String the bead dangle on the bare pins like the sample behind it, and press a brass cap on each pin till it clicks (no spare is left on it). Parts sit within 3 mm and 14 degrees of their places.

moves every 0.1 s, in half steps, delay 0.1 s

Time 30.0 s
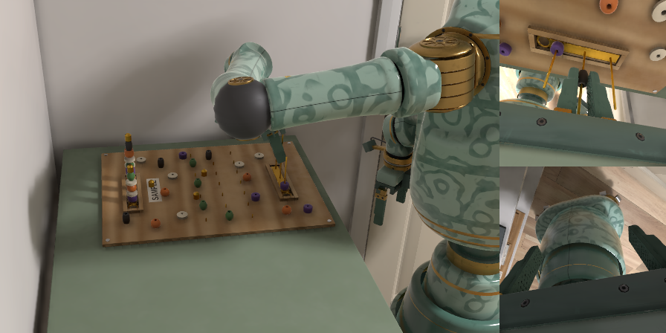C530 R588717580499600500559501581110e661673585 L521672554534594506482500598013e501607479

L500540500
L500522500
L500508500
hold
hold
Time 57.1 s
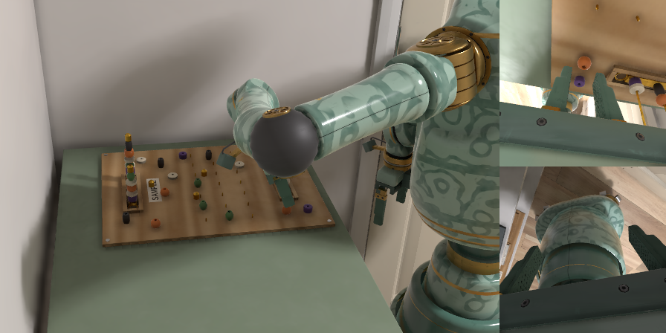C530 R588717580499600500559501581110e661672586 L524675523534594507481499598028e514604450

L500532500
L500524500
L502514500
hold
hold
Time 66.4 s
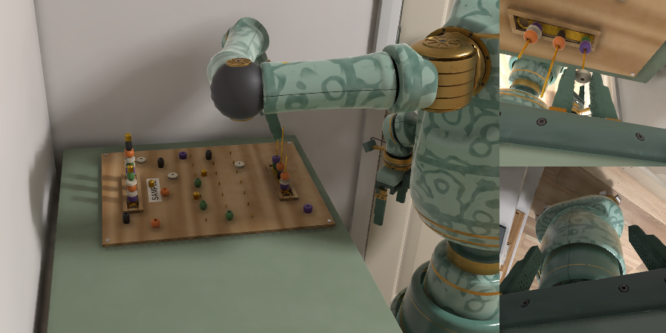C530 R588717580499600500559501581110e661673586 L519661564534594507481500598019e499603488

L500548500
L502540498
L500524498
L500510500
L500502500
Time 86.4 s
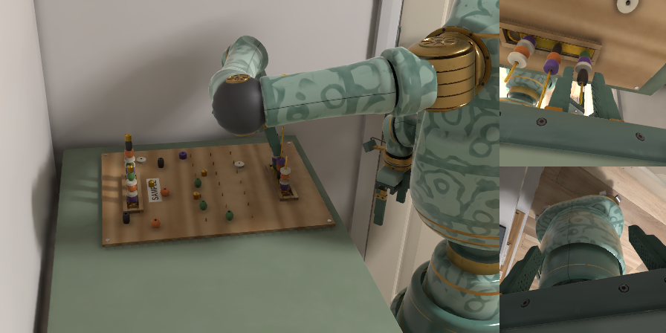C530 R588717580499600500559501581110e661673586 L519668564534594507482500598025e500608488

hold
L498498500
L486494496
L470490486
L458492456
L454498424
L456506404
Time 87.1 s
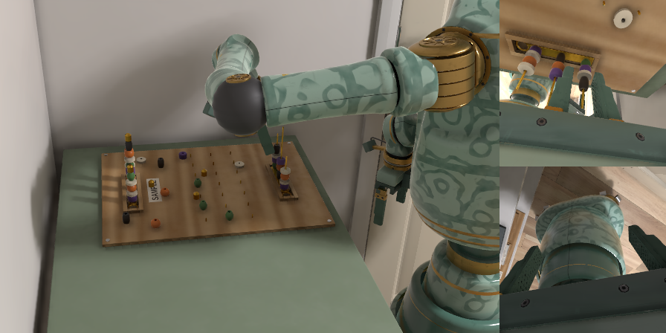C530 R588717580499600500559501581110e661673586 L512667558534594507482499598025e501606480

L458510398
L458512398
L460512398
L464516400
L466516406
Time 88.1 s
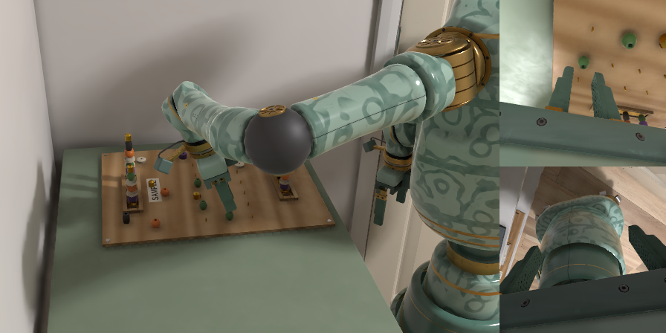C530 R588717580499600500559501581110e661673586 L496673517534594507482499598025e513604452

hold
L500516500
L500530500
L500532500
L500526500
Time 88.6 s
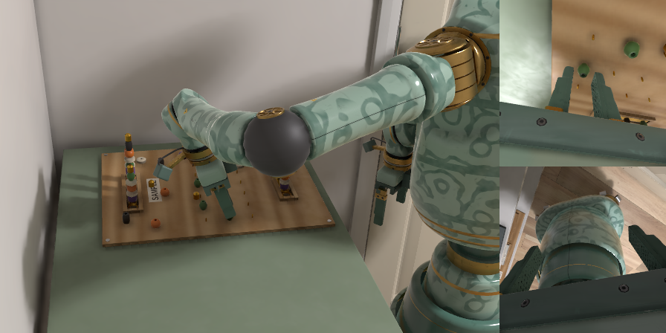C530 R588717580499600500559501581110e661673586 L496678517534594507482499598025e512606453

hold
L500504500
hold
hold
L502498500500500502475
hold
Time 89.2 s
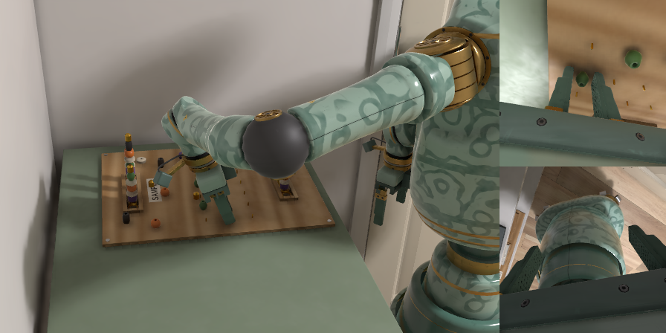C530 R588717580499600500559501581110e661673586 L496680517533594507482499598017e512606453

hold
hold
L500498500
L500486500
L506472502
L526458518
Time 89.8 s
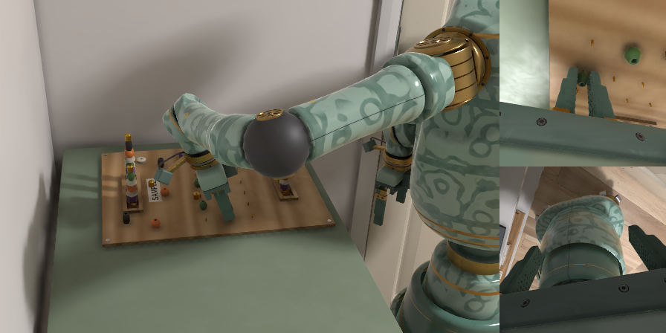C530 R588717580499600500559501581110e661673586 L496677517533594507482499598015e512605453

L546450536
L556448552
L558450562500498498500
L558454568
L556458570500500498500e472488548
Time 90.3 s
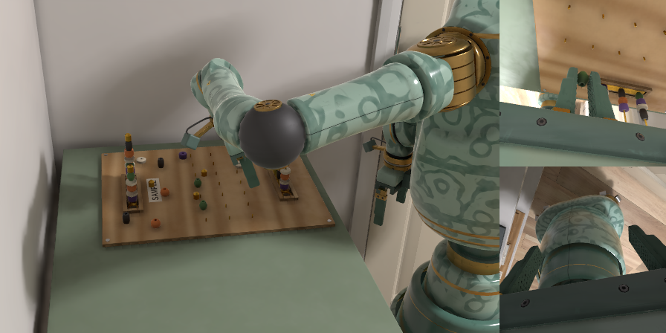C530 R588717580499600500559500581110e661673586 L510664531533594507481500598015e509603457

L558462568e472486552
L556470562e476494550
L546484544
L532496524
L516500510
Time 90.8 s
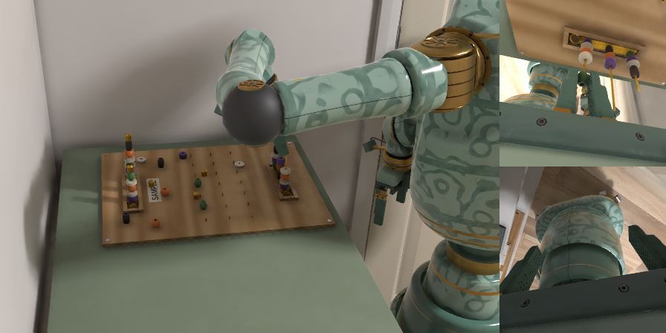C530 R588717580499600500559501581110e661673586 L523658544533594506481500598014e504602468

hold
L500500500
hold
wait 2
L502504500
L502510498
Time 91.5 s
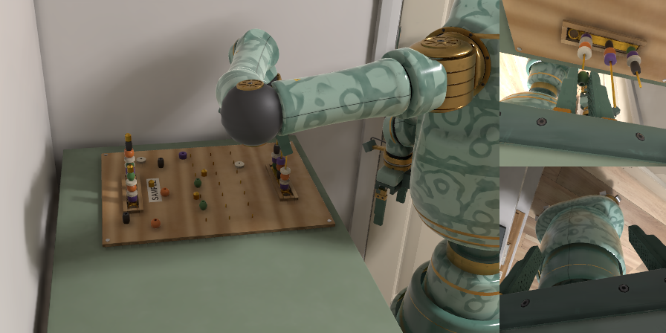C530 R588717580499600500559501581110e661673586 L523659544534594507481500598014e504602468

L502512498
L500514500
L500522500
L500526500
L502524500
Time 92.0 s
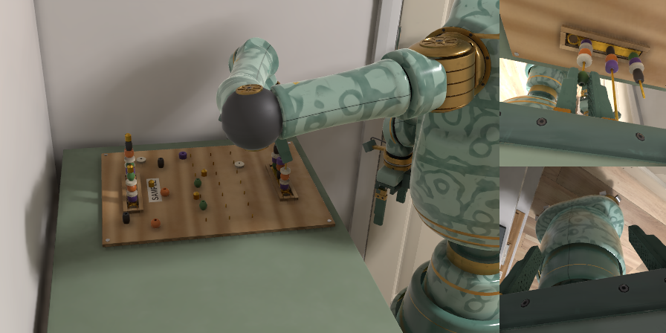C530 R588717580499600500559501581110e661673586 L523664544534594507481500598014e504605469

L502520500
hold
L500502500
hold
hold
L502500500500500500511
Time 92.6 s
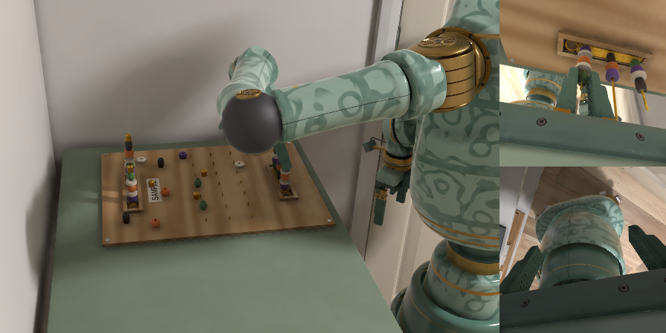C530 R588717580499600500559501581110e661673586 L523667544534594507481500598014e504606469

hold
hold
hold
L494496498
L482492496
L460492496
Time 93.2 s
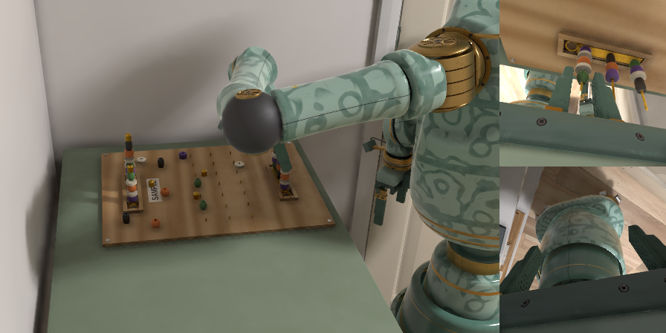C530 R588717580499600500559501581110e661673586 L522666544534594507481500598025e504605468

L434496496
L416502498
L410510502
L408514504
L406518504
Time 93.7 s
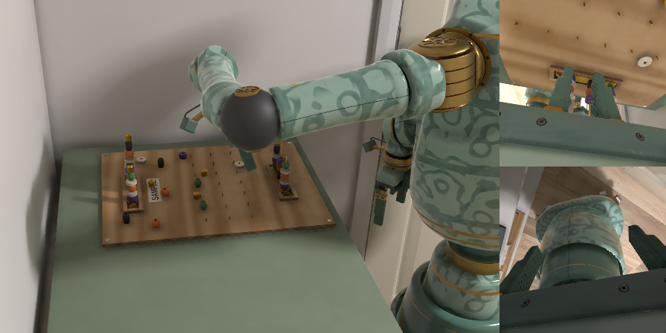C530 R588717580499600500559501581110e661673586 L500667544534594507481500598025e503606472

L408520504
L412522506
L428520504
L452516502
L474510502
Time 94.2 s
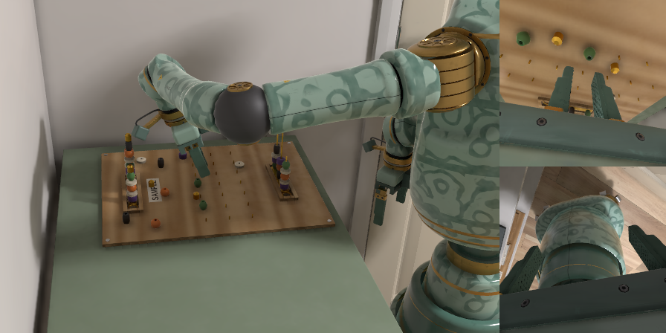C530 R588717580499600500559501581110e661673586 L480673545534594507481500598025e501609482

hold
L498502500
hold
hold
L502514500
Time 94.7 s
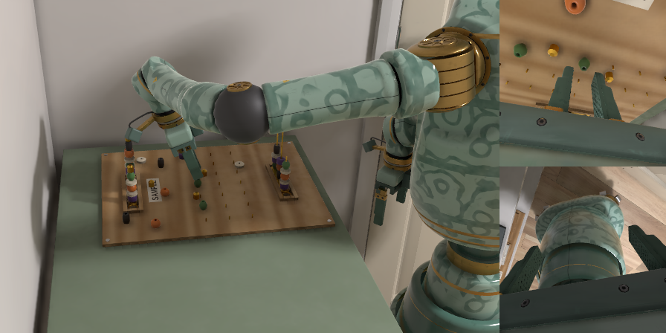C530 R588717580499600500559501581110e661673586 L478673545534594507481500598025e501609483

L500530500
L500532500
L500526500
L502514500
L502504500
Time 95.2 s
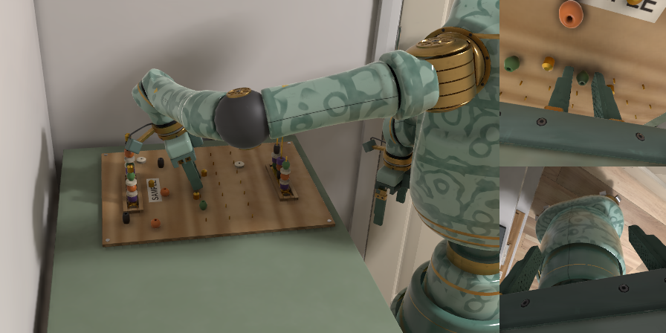C530 R588717580499600500559501581110e661673586 L478680545534594507481500598025e501612484

hold
hold
L500498500500500500475
hold
hold
hold
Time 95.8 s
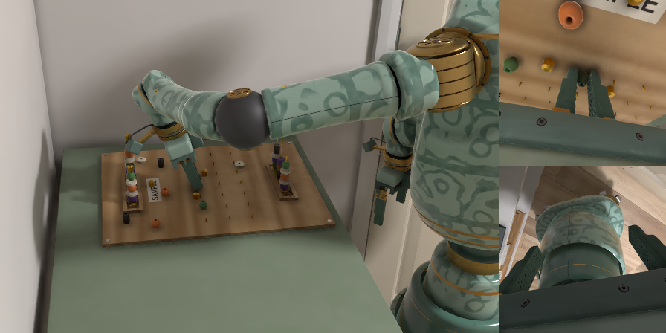C530 R588717580499600500559501581110e661673586 L478680545534594507481500598015e501612484

L504490500
L506474500
L524456504
L556440512
L578430516
L586426518
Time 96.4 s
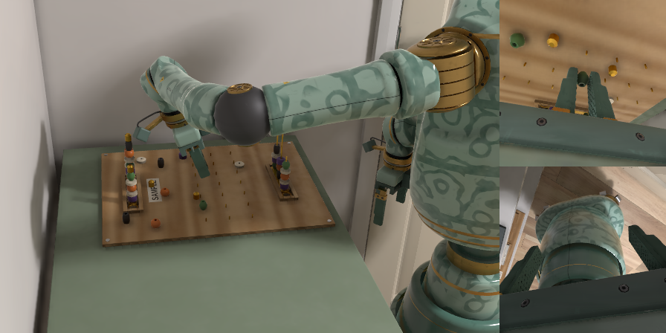C530 R588717580499600500559501581110e661673586 L486670547533594507481499598015e501606479

L588428518
L590430518
L590434518
L592438520
L582452518
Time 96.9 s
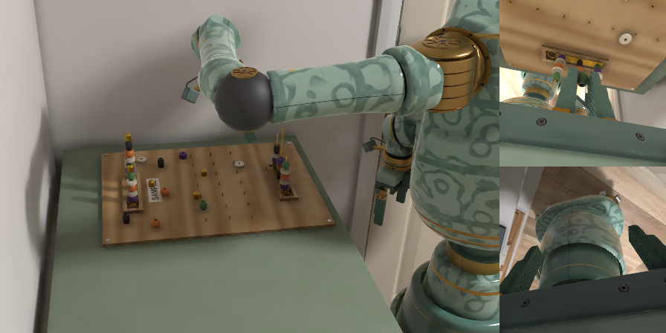C530 R588717580499600500559501581110e661673586 L510652552533594507481500598015e501598476

L562474514
L538490508
L518498504
hold
hold
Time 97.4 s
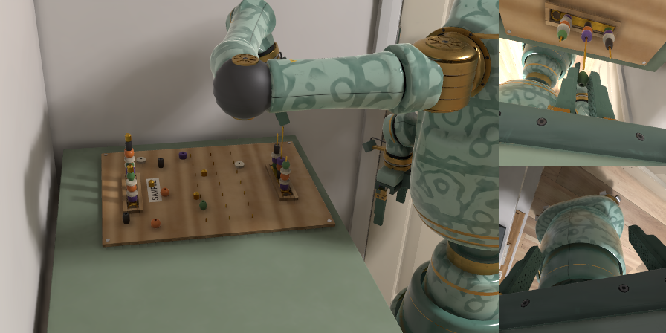C530 R588717580499600500559501581110e661673586 L522647554534594507481500598015e501596478

hold
L498504500
L498510500
L498512500
L500516498
L502530498
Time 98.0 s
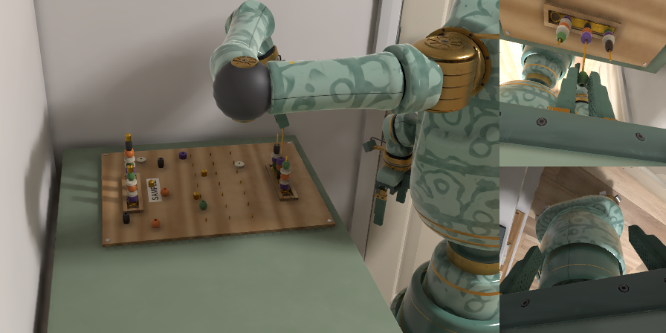C530 R588717580499600500559501581110e661673586 L521649554534594506481500598015e501598478

L502546500
L500560500
L500566500
L500554500
L500534500
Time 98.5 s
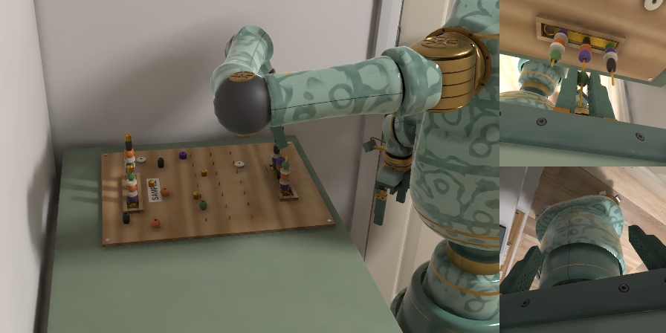C530 R588717580499600500559501581110e661673586 L521663554534594506481500598015e501605478

L500516498
hold
hold
hold
L502498500500500500513
hold
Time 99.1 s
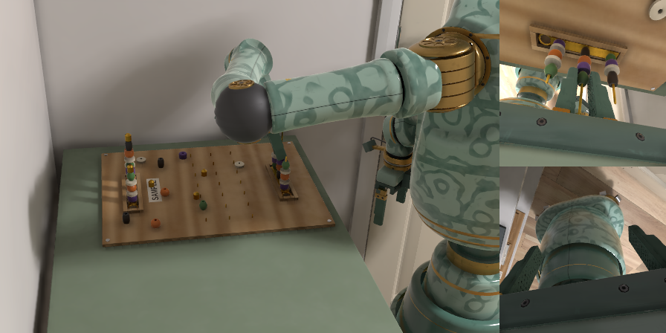C530 R588717580499600500559501581110e661673586 L521666554534594507481500598015e501606478

hold
L500500500
L492498498
L480492496
L456490490500500502500
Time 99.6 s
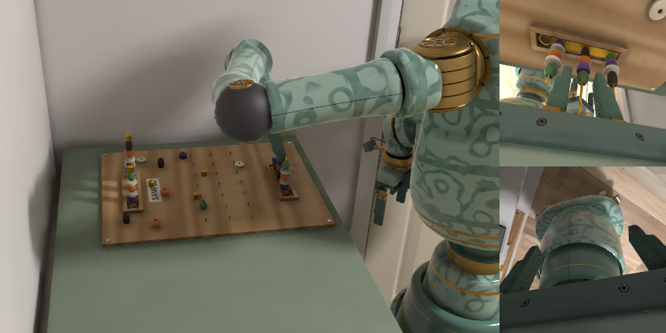C530 R588717580499600500559501581110e661673586 L520666554534594507481500598028e501606478

L430496480498500506500
L412504472498500512500
L404508470498500516500
L402512468496500520500
L402514468494500522500
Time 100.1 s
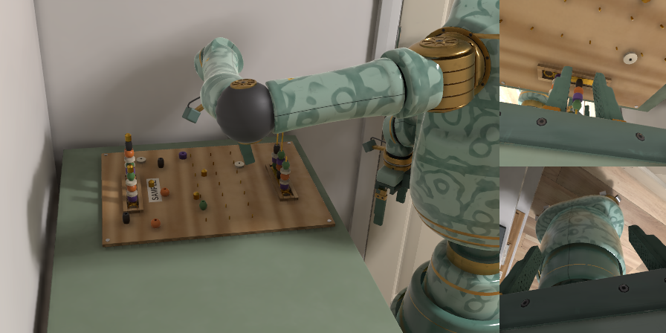C530 R588717580499600500559501581110e661673586 L499666548525597505481499598028e502605475

L402516468494500524500
L404516468496500524500
L404518468496500522500
L406520470496500520500
L422518476498500516500
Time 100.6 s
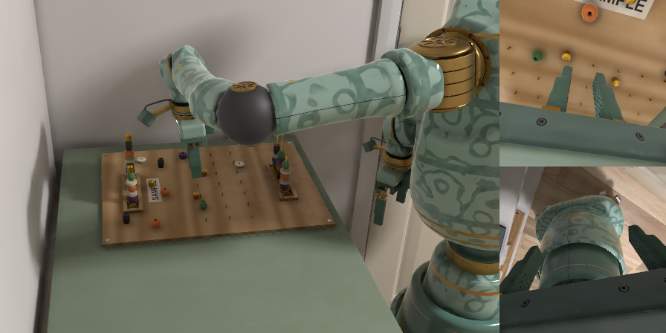C530 R588717580499600500559501581110e661673586 L473671539506600501481500598028e502606475

L448514484498500510500
L472510490
L488506496
hold
L502498500500500502500
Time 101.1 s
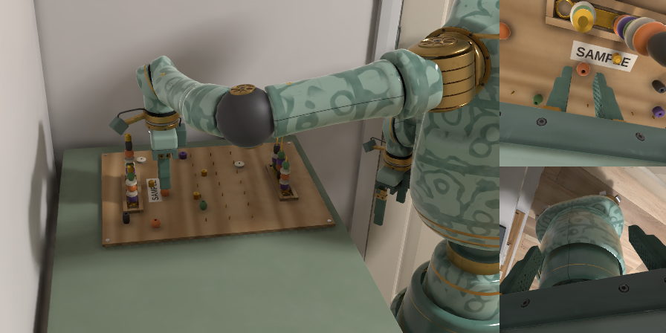C530 R588717580499600500559501581110e661673586 L462674536501600500481500598028e502607477

L502498500
hold
L500508500
L500522500
L500528500
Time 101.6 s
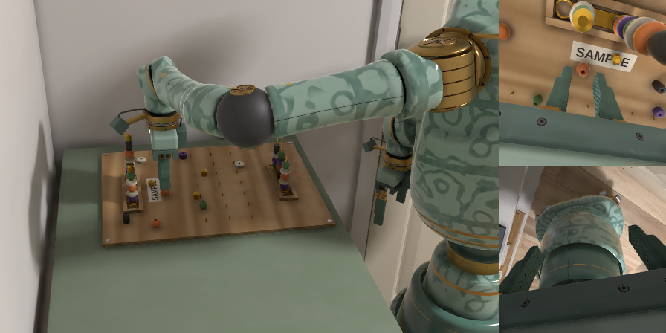C530 R588717580499600500559501581110e661673586 L463676536500600500481500598028e502608477

L500524500
L500516500
hold
L502500500
L502500500
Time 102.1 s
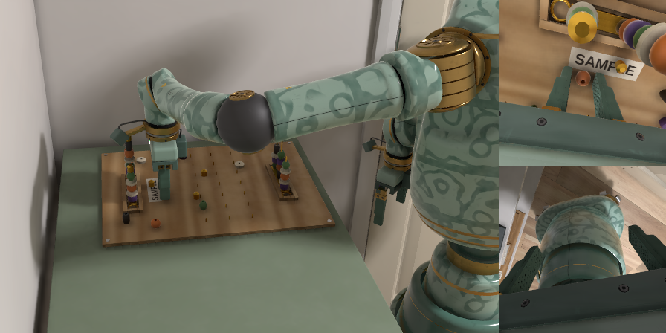C530 R588717580499600500559501581110e661673586 L462680536500600500481500598028e502610477

hold
hold
L500498500500500500472
hold
hold
hold
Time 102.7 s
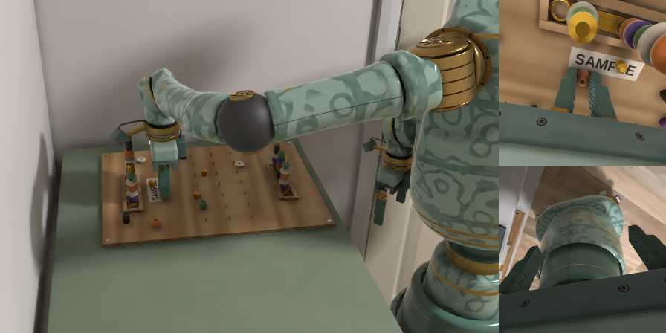C530 R588717580499600500559501581110e661673586 L462680536500600500481500598017e502610477

L502498500
L502486500
L508470502
L532460514
L560458526
L578458534
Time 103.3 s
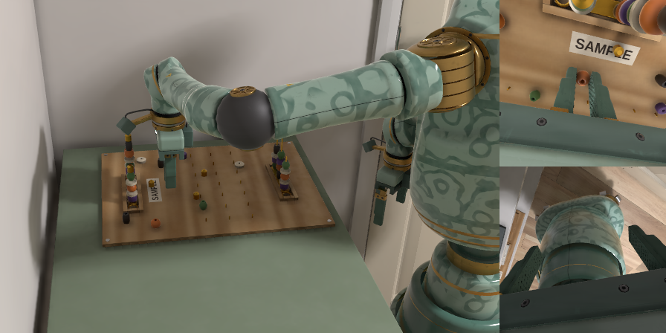C530 R588717580499600500559501581110e661673586 L469673539499600500481500598017e502607475

L582460540
L584462544
L584464544
L586464546
L586466546
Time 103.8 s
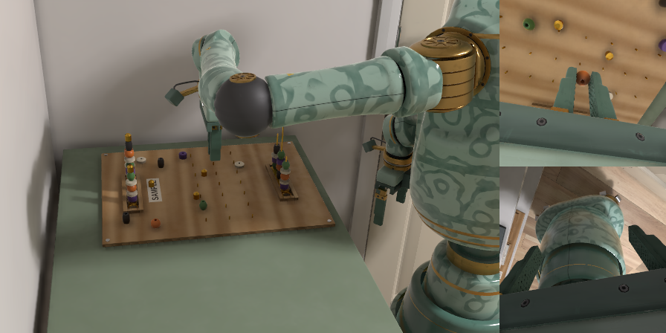C530 R588717580499600500559501581110e661673586 L491663550499600500481500598017e501602478

L586470546
L586472546
L586476544
L580482540
L560490528
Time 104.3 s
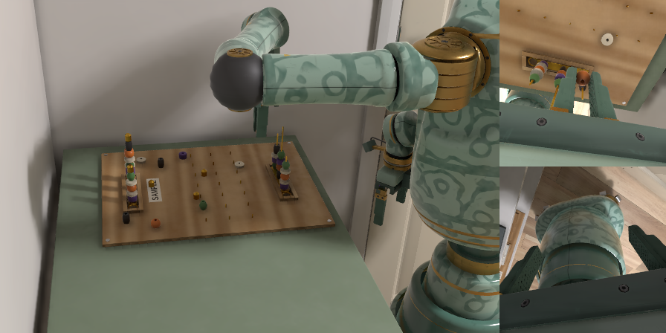C530 R588717580499600500559501581110e661673585 L514656562499600499481500598017e499597491

L540498516
L520500506
L506500502502500500500
hold
hold
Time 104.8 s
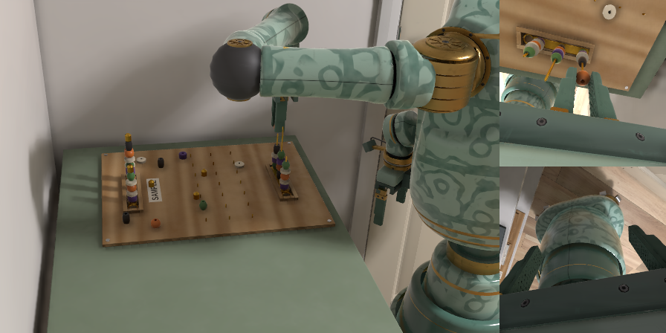C530 R588717580499600500559501581110e661673586 L519656564500600500481500598017e498596495

L500502500
L500508500
L500514500
L500516500
L500520500
L502522498
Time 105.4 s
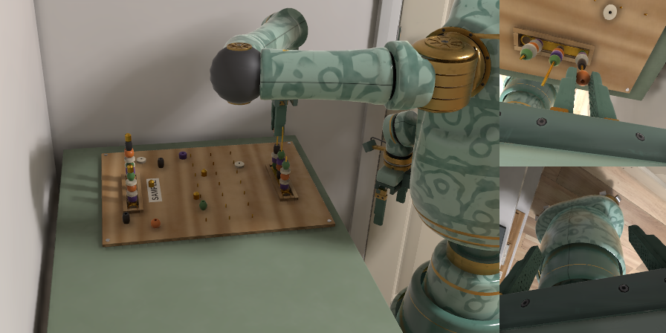C530 R588717580499600500559501581110e661673586 L519659564500600500481500598017e498599495

L500522498
L500518500
L500510500
hold
hold
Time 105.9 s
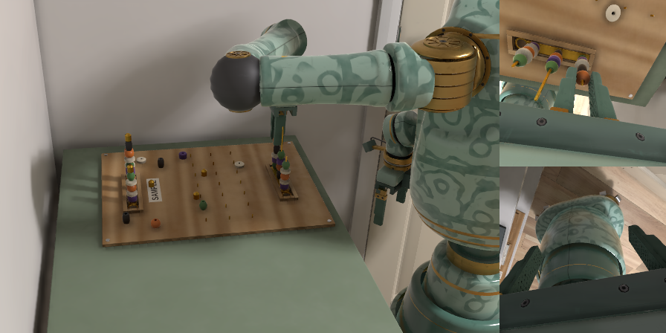C530 R588717580499600500559501581110e661673586 L519664564500600500481500598017e499601495

hold
L500500500500500500513
hold
hold
hold
L494496498
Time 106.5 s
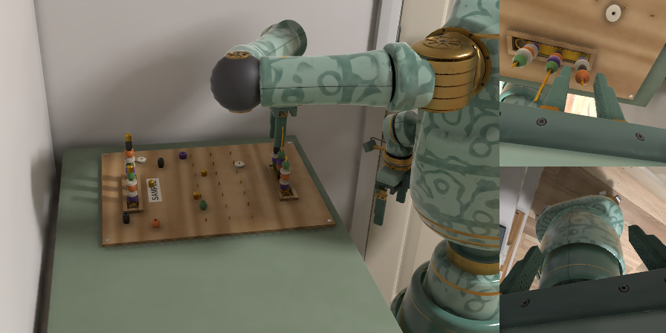C530 R588717580499600500559501581110e661673586 L519664564500600500481500598030e499601495

L484492496
L470494498500504496500
L456502500500512488500
L454510504500518482500
L460516506500520478500
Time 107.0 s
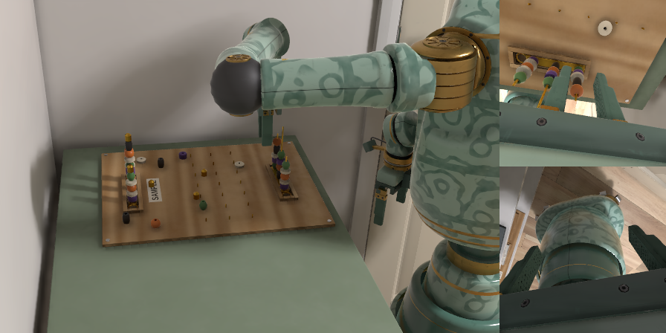C530 R588717580499600500559501581110e661673586 L510664564508600500489501599030e499603492

L468520508502522478500
L472522510502524478500
L474524510500524478500
L474526508500522478500
L476524508502518482500
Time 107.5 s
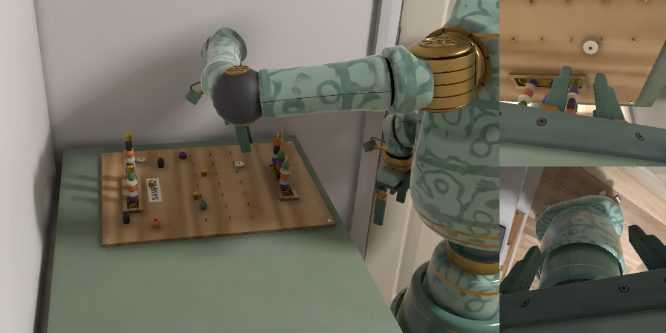C530 R588717580499600500559501581110e661673586 L502670566529596496510501599030e499609497

L482522506502512488500
L490514502500506496500
hold
L500500500500500500500
hold
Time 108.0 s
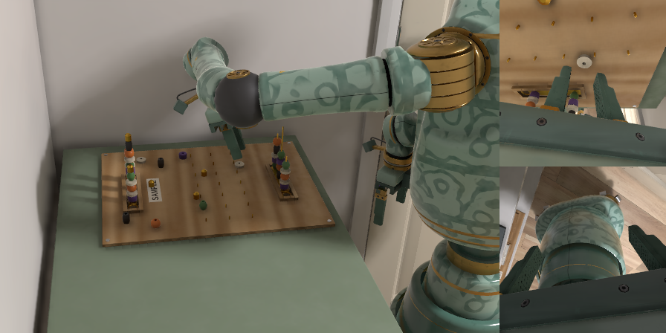C530 R588717580499600500559501581110e661673586 L500673567534594495516499599030e500611501

hold
L500516500
L500530500
L502532500
L502526500
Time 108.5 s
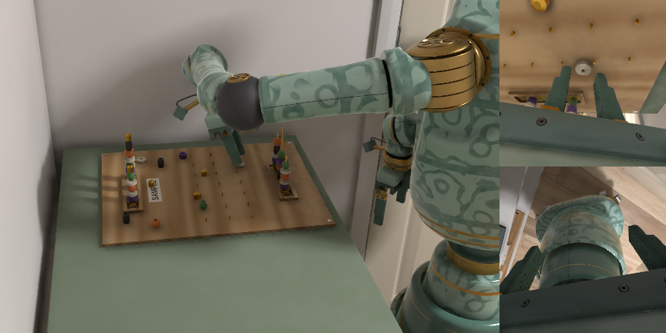C530 R588717580499600500559501581110e661673586 L500678567534594495516499599030e501614501

L500514500
L500504500
hold
hold
L500498500500500500470
hold
